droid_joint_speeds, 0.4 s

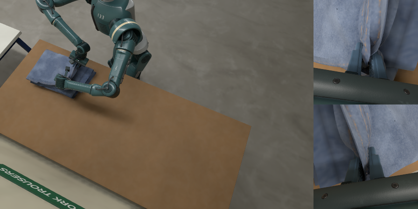R joints 100 -5 -117 106 -116 84 75, 413 32 114, 57 -18 -80, 51 -69 51, 12. L joints 70 43 -80 89 -77 61 -112, 505 100 113, 2 -59 -81, -50 69 -52, 13. Torso joints 408. Base. Camera 263 881 1181, -17 -27 -95, -85 53 0

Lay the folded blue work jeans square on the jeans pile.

[-0.09, -0.08, -0.05, -0.08, -0.06, -0.01, 0.05, 0.95, -0.08, 0.04, -0.01, 0.00, -0.01, -0.05, -0.07, 0.94, 0.000, 0.000, 0.000, 0.000]
